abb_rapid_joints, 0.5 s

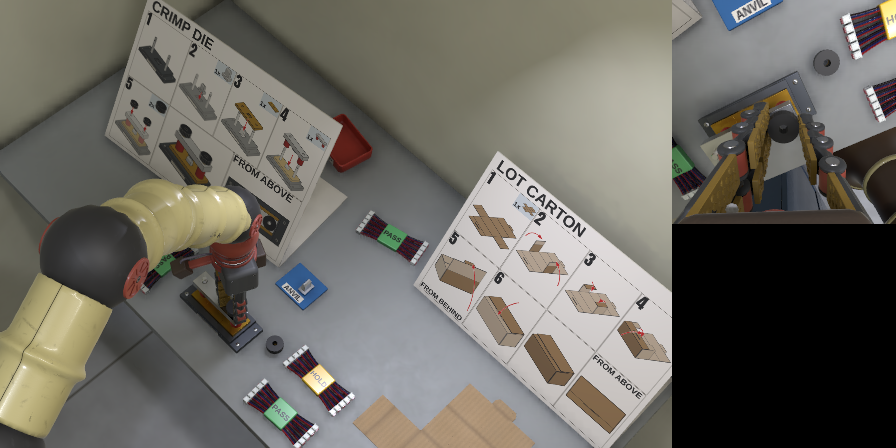R joints 11 22 37 85 0 36 43, 595 -109 871, 0 0 -100, -80 -60 1, 26. Torso joints 243. Base. Camera -167 -394 2489, 51 9 -86, 27 -96 6
MoveAbsJ [10.9,21.7,37.2,85.1,-0.4,35.9,42.7], vmax, fine, tool0;
g_MoveTo 26.3;
Set_torso [242.7];
Set_base [0.0,0.0,0.0];

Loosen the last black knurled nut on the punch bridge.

MoveAbsJ [11.0,21.9,37.1,85.0,0.2,36.2,-23.4], vmax, fine, tool0;
g_MoveTo 16.5;
